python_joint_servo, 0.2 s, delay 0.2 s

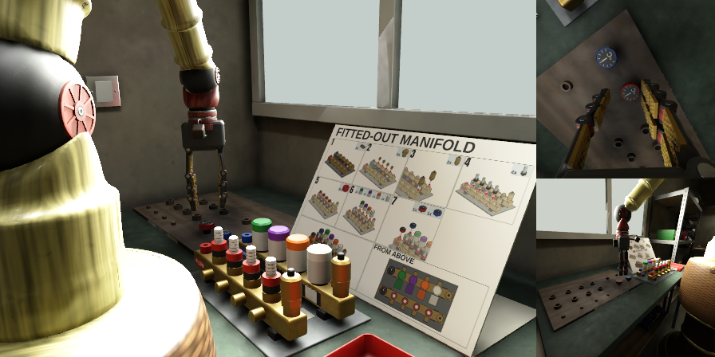R joints -61 19 34 86 -1 42 -11, 314 513 948, 0 -1 -100, -95 30 -1, 50. Torso joints 262. Base. Camera 104 -442 1215, 34 91 -22, 93 -36 -3
arm.servo_j([-1.069, 0.328, 0.587, 1.493, -0.011, 0.739, -0.189])
arm.gripper.move(0.050)
torso.move(0.262)
base.move(0.000, 0.000, 0.000)

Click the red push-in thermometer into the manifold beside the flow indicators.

arm.servo_j([-1.087, 0.389, 0.597, 1.450, -0.001, 0.698, -0.180])
